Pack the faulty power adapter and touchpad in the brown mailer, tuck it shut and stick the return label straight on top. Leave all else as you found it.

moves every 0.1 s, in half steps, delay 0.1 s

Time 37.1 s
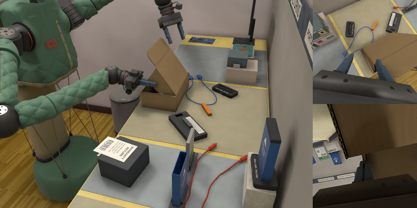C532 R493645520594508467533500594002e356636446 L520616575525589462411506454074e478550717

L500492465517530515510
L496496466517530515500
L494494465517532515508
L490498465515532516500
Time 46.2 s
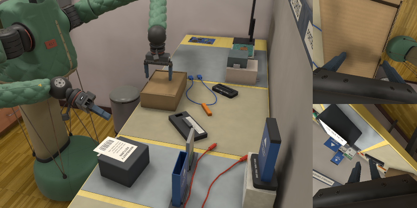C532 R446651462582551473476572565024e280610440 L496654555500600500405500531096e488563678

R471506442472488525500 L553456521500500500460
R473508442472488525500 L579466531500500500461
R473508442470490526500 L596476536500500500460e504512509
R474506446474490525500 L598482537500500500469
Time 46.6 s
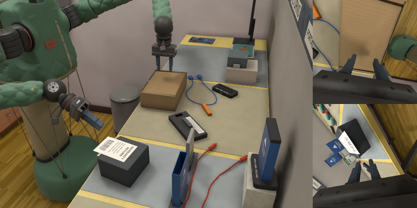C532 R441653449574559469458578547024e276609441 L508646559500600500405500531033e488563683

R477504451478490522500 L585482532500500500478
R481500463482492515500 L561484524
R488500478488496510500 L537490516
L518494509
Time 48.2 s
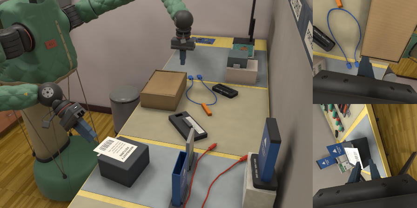C532 R436654439567564463444576531024e274609441 L526643566500600500405500531000e489564686

R515508493e531494492 Le503508483
R526510487
R533508482
R534506484498500500500
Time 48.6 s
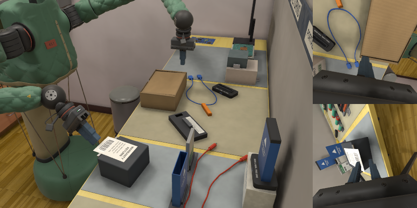C532 R441657436567564463444576531024e279609440 L526643566500600500405500531000e489564686

R530500485
R523496490 L499496504
R515496493
R508492499
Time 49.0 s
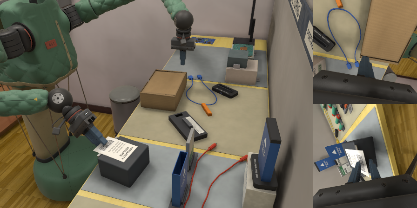C532 R447657433567564463444577531024e284608439 L526643566500600500405500531000e489564686

R502488502
R500482502
R498478502
R498474502
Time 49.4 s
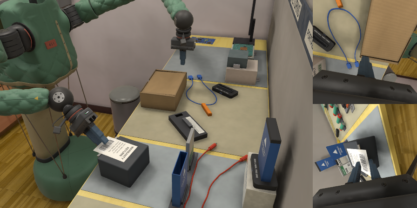C532 R447655433567564463444577531024e284608439 L526643566500600500405500531000e489564686

R500474502
R501480504
R501486504
R498490502
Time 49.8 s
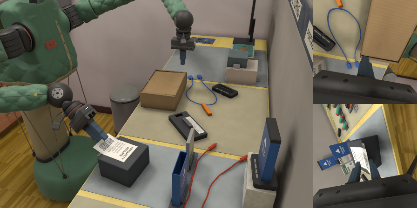C532 R447651433567564463444577531024e284608439 L526643566500600500405500531000e489564686

hold
hold
R499496504500500500475
hold
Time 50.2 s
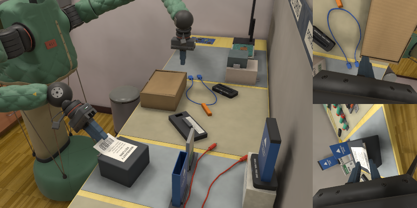C532 R447651433567564463444577531022e284608439 L526643566500600500405500531000e489564686

hold
hold
hold
R498490502
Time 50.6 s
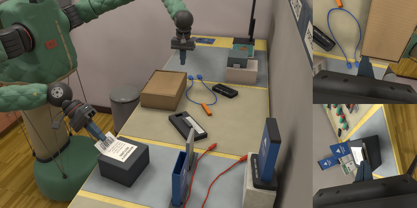C532 R447651433567564463444577531000e284608439 L526643566500600500405500531000e489564686

R496480503
R495466505
R493450507
R492434510
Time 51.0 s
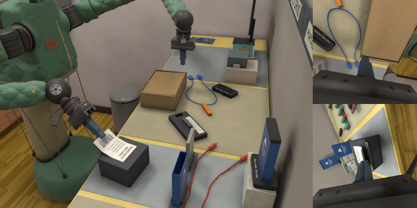C532 R447645433567564463444577531000e283607439 L526643566500600500405500531000e489564686

R494426511
R503428526500498500500e520484496
R514438544e535480494
R529460570500496500500e551480491
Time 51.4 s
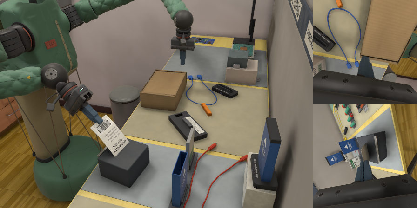C532 R447632438567564464443577530000e285604439 L526643566500600500405500531000e489564686

R542480588500496500500
R548492601500496500500
R552496609500494500500
R550498607500494500500e594486493
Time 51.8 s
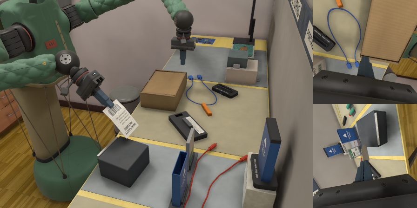C532 R456630457568564466442576529000e298601437 L526643566500600500405500531000e489564686

R551496607500494500500e597482495
R550496607500494498500e602484500
R550498607500494500500e602484502
R552496609500494500500e613484508
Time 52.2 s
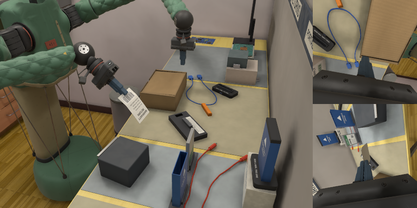C532 R467630479570564469441577526000e317597437 L526643566500600500405500531000e489564686

R552496609500494500500e612488511
R552498609500494500500e615488516
R552498609500494500500e615490520
R550496607500494500500e614488526
